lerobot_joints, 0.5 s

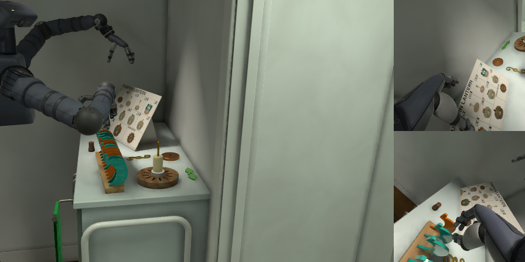R joints 65 55 -68 126 83 -56 -17, 425 -87 1111, 16 8 -98, 15 98 10, 11, tips 15 34 124, 24 60 126, 6 60 125, -10 40 66, -22 39 59. L joints 136 47 -116 89 115 -63 8, 580 221 1362, 1 0 -100, -87 50 -1, 96, tips 15 12 123, 21 -106 124, 4 -106 125, -13 -107 122, -28 -104 102. Torso joints 828. Base. Camera -3 -1717 1592, 46 84 -28, 88 -46 5
{"right_j1.pos": 64.9, "right_j2.pos": 55.0, "right_j3.pos": -67.9, "right_j4.pos": 126.2, "right_j5.pos": 82.9, "right_j6.pos": -55.6, "right_j7.pos": -17.1, "right_grip.pos": 12, "right_thumb_x.pos": 14.7, "right_thumb_y.pos": 33.6, "right_thumb_z.pos": 124.0, "right_index_x.pos": 24.1, "right_index_y.pos": 60.3, "right_index_z.pos": 125.6, "right_middle_x.pos": 6.2, "right_middle_y.pos": 59.8, "right_middle_z.pos": 125.1, "right_ring_x.pos": -9.8, "right_ring_y.pos": 40.2, "right_ring_z.pos": 66.5, "right_little_x.pos": -21.6, "right_little_y.pos": 39.2, "right_little_z.pos": 59.4, "left_j1.pos": 136.0, "left_j2.pos": 47.0, "left_j3.pos": -116.5, "left_j4.pos": 88.6, "left_j5.pos": 114.7, "left_j6.pos": -62.9, "left_j7.pos": 7.7, "left_grip.pos": 100, "left_thumb_x.pos": 15.1, "left_thumb_y.pos": 12.0, "left_thumb_z.pos": 123.1, "left_index_x.pos": 21.1, "left_index_y.pos": -105.7, "left_index_z.pos": 124.2, "left_middle_x.pos": 4.0, "left_middle_y.pos": -106.2, "left_middle_z.pos": 125.3, "left_ring_x.pos": -12.5, "left_ring_y.pos": -106.9, "left_ring_z.pos": 121.5, "left_little_x.pos": -28.1, "left_little_y.pos": -104.4, "left_little_z.pos": 102.2, "t1.pos": 828.0, "forward.pos": 0.0, "left.pos": 0.0, "turn_left.pos": 0.0}

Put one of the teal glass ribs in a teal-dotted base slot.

{"right_j1.pos": 64.3, "right_j2.pos": 55.1, "right_j3.pos": -68.0, "right_j4.pos": 126.2, "right_j5.pos": 82.5, "right_j6.pos": -55.0, "right_j7.pos": -17.4, "right_grip.pos": 12, "right_thumb_x.pos": 14.8, "right_thumb_y.pos": 33.4, "right_thumb_z.pos": 124.1, "right_index_x.pos": 23.5, "right_index_y.pos": 59.8, "right_index_z.pos": 124.8, "right_middle_x.pos": 6.2, "right_middle_y.pos": 60.0, "right_middle_z.pos": 125.1, "right_ring_x.pos": -9.9, "right_ring_y.pos": 40.9, "right_ring_z.pos": 66.0, "right_little_x.pos": -21.4, "right_little_y.pos": 39.3, "right_little_z.pos": 59.3, "left_j1.pos": 136.0, "left_j2.pos": 47.0, "left_j3.pos": -116.5, "left_j4.pos": 88.6, "left_j5.pos": 114.7, "left_j6.pos": -62.9, "left_j7.pos": 7.7, "left_grip.pos": 100, "left_thumb_x.pos": 15.0, "left_thumb_y.pos": 12.0, "left_thumb_z.pos": 123.1, "left_index_x.pos": 21.1, "left_index_y.pos": -105.6, "left_index_z.pos": 124.2, "left_middle_x.pos": 4.0, "left_middle_y.pos": -106.2, "left_middle_z.pos": 125.3, "left_ring_x.pos": -12.6, "left_ring_y.pos": -106.9, "left_ring_z.pos": 121.5, "left_little_x.pos": -28.2, "left_little_y.pos": -104.4, "left_little_z.pos": 102.2, "t1.pos": 828.0, "forward.pos": 0.0, "left.pos": 0.0, "turn_left.pos": 0.0}
